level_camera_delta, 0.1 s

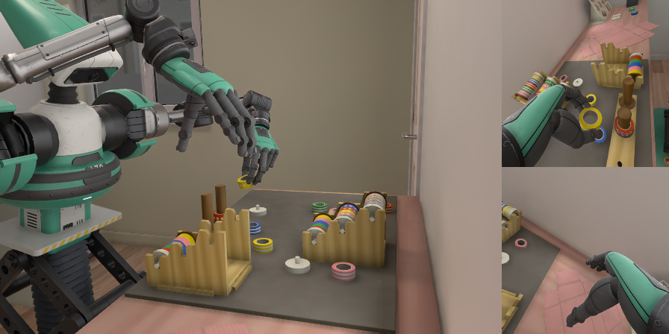R -59 102 662, 0 100 0, 91 0 -41, 96, tips 15 -12 123, 21 106 124, 4 106 125, -13 107 122, -28 104 102. L -15 252 1093, -28 96 -10, -36 0 93, 37, tips 15 -20 124, 24 -72 125, 6 -70 125, -10 -42 57, -22 -42 51. Base. Camera 1260, -1 20 98, 100 4 0

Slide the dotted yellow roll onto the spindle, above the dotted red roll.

L448484492500516501485t501483496i499511498m500508498r500500500l501501501 B500500500
